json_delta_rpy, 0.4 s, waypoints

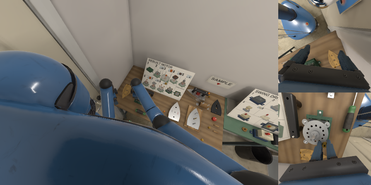R 413 199 103, 0 0 -100, -95 -30 0, 17. L 299 351 157, 1 0 -100, 61 79 0, 94. Base. Camera 88 26 903, 41 19 -89, 42 -91 0

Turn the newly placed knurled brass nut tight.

{"right": {"position": {"x": 0.6, "y": 0.7, "z": 0.1}, "rotation": {"roll": 0.4, "pitch": -0.2, "yaw": -55.0}, "grip": 0.11}, "left": {"position": {"x": -0.6, "y": 0.1, "z": -0.4}, "rotation": {"roll": 0.0, "pitch": 0.0, "yaw": 0.9}}, "base": {"forward": 0.0, "left": 0.1, "turn_left": 0.0}}
